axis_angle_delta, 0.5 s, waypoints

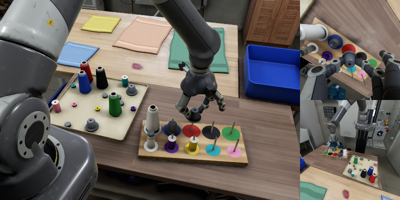R 576 -200 953, 3 -3 -100, 76 -65 5, 27, tips 0 -27 175, 30 94 176, 0 23 177, -30 95 176. Base. Camera -98 -311 1620, 68 28 -68, 39 -92 0

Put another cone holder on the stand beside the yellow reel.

position: 0.0 0.1 -1.7; gripper: 1.2; thumb: 0.0 1.1 -0.4; index: 0.0 0.0 0.0; middle: 0.0 -1.7 -0.6; ring: 0.0 0.0 0.0
base: 0.0 0.0 0.0
